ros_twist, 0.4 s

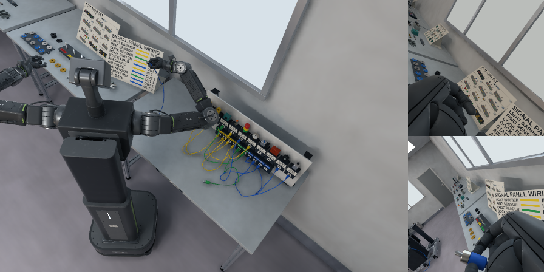R 477 -148 456, -26 94 -23, 96 24 -13, 3, tips 15 26 90, 16 46 93, 5 38 53, -8 36 47, -18 35 43. L 506 400 389, 56 -79 -26, -82 -57 0, 14, tips 14 -21 91, 14 -58 91, 5 -37 62, -8 -33 56, -18 -33 50. Base. Camera -676 -326 1390, 60 -10 -79, -1 -99 13

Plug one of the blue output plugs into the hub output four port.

right_twist: {linear: {x: -0.036, y: -0.026, z: 0.192}, angular: {x: 0.03, y: 0.01, z: -0.18}}
right_gripper: {position: 0.000}
right_thumb: {thumb_x: 0.000, thumb_y: 0.000, thumb_z: 0.000}
right_index: {index_x: 0.000, index_y: 0.000, index_z: 0.000}
right_middle: {middle_x: 0.000, middle_y: 0.000, middle_z: 0.000}
right_ring: {ring_x: 0.000, ring_y: 0.000, ring_z: 0.000}
right_little: {little_x: 0.000, little_y: 0.000, little_z: 0.000}
left_twist: {linear: {x: 0.000, y: -0.001, z: 0.000}, angular: {x: 0.00, y: 0.00, z: 0.00}}
left_gripper: {position: 0.014}
left_thumb: {thumb_x: 0.000, thumb_y: 0.000, thumb_z: 0.000}
left_index: {index_x: 0.000, index_y: 0.000, index_z: 0.000}
left_middle: {middle_x: 0.000, middle_y: 0.000, middle_z: 0.000}
left_ring: {ring_x: 0.000, ring_y: 0.000, ring_z: 0.000}
left_little: {little_x: 0.000, little_y: 0.000, little_z: 0.000}
cmd_vel: {linear: {x: 0.000, y: 0.000}, angular: {z: 0.000}}
